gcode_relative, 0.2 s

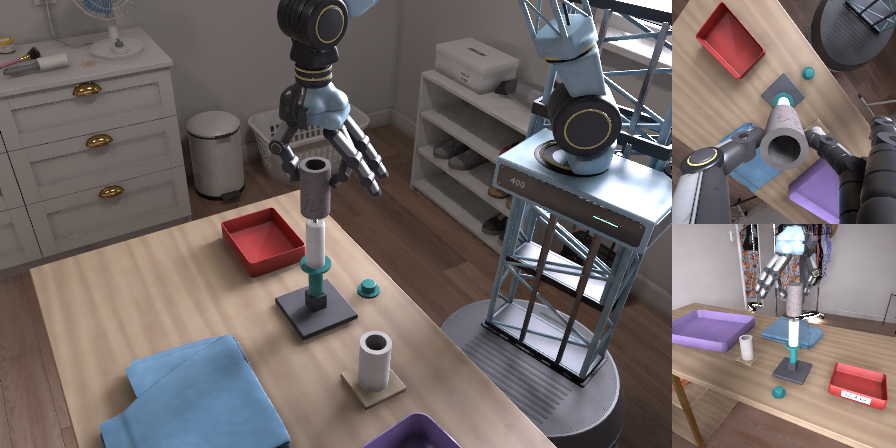R 644 -212 336, -1 0 -100, -50 86 1, 49, tips 0 -38 176, 30 114 166, 0 35 178, -30 114 166. Camera 1285 475 907, -58 -57 -59, -71 70 1

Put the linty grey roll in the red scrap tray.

G91 G1 X-2.1 Y-8.7 Z16.5 A0.0 B0.0 C0.0 S34.4
